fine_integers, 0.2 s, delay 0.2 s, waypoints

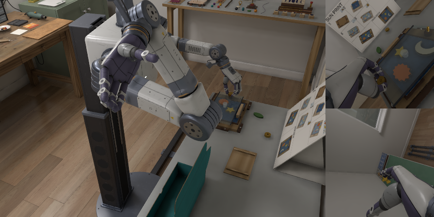R 301 -533 644, 66 -75 5, -62 -58 -53, 96, tips 15 -12 123, 21 106 124, 4 106 125, -13 107 122, -28 104 102. L 418 386 51, 1 0 -100, -92 40 -1, 18, tips 20 -31 124, 23 -64 125, 6 -64 125, -10 -43 56, -22 -42 51. Base. Camera 524 -985 940, -27 76 -59, 95 31 -3
30114,-53342,64428,15502,-13146,21135,9600,1495,-1203,12307,2111,10564,12424,395,10632,12533,-1255,10667,12163,-2812,10436,10223,41767,38570,5116,-17177,26226,-77,1779,1966,-3128,12373,2279,-6433,12518,577,-6380,12466,-1003,-4314,5571,-2183,-4159,5059,0,0,0

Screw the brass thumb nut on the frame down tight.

30096,-53342,64431,15502,-13149,21134,9600,1492,-1200,12307,2112,10562,12425,393,10631,12533,-1256,10666,12164,-2813,10435,10223,41665,38540,5097,-16328,26772,-79,194,912,-5101,11586,2279,-5424,12118,617,-5517,12084,-994,-4271,5571,-2130,-4118,5118,-7,-23,2
